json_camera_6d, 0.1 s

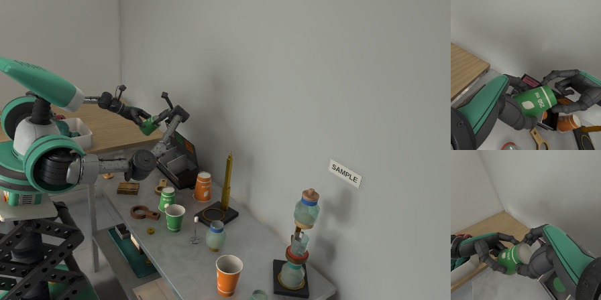R -318 -142 1918, -78 37 50, 32 -46 83, 48, tips 15 14 124, 24 77 126, 7 77 126, -10 41 63, -22 40 57. L -371 -124 1946, 70 71 -13, -38 21 -90, 61, tips 15 -8 124, 24 -83 125, 7 -86 125, -9 -41 62, -22 -39 56. Base. Camera 1795, 10 -89 -45
{"right": {"position": [-0.318, -0.142, 1.918], "rotation": [-0.538, -0.809, -0.236, 0.321, -0.455, 0.830], "gripper": 0.048, "thumb": [0.015, 0.014, 0.124], "index": [0.024, 0.077, 0.126], "middle": [0.007, 0.077, 0.126], "ring": [-0.010, 0.041, 0.063], "little": [-0.022, 0.040, 0.057]}, "left": {"position": [-0.371, -0.124, 1.946], "rotation": [0.611, -0.678, -0.409, -0.376, 0.207, -0.903], "gripper": 0.061, "thumb": [0.015, -0.008, 0.124], "index": [0.024, -0.083, 0.125], "middle": [0.007, -0.086, 0.125], "ring": [-0.009, -0.041, 0.062], "little": [-0.022, -0.039, 0.056]}, "base": [0.000, 0.000, 0.000]}

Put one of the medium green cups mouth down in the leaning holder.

{"right": {"position": [-0.318, -0.142, 1.918], "rotation": [-0.538, -0.809, -0.236, 0.321, -0.455, 0.830], "gripper": 0.033, "thumb": [0.015, 0.017, 0.124], "index": [0.024, 0.076, 0.126], "middle": [0.007, 0.075, 0.126], "ring": [-0.010, 0.041, 0.063], "little": [-0.021, 0.040, 0.057]}, "left": {"position": [-0.371, -0.124, 1.946], "rotation": [0.611, -0.678, -0.408, -0.375, 0.207, -0.904], "gripper": 0.068, "thumb": [0.015, -0.005, 0.124], "index": [0.024, -0.087, 0.125], "middle": [0.007, -0.089, 0.125], "ring": [-0.010, -0.041, 0.062], "little": [-0.022, -0.039, 0.056]}, "base": [0.000, 0.000, 0.000]}
